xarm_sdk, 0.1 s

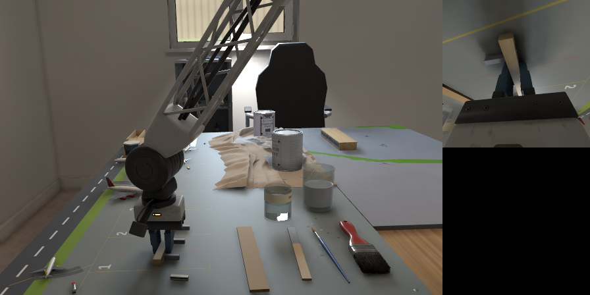R 392 783 16, 9 -1 -100, 9 100 0, 16. Camera -396 661 414, 97 -1 -23, -2 -100 -3
arm.set_servo_cartesian([392.2, 783.4, 15.6, -179.9, 5.1, 175.0])
arm.set_gripper_position(144)

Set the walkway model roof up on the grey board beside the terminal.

arm.set_servo_cartesian([392.2, 783.4, 26.6, -179.9, 5.1, 175.1])
arm.set_gripper_position(3)
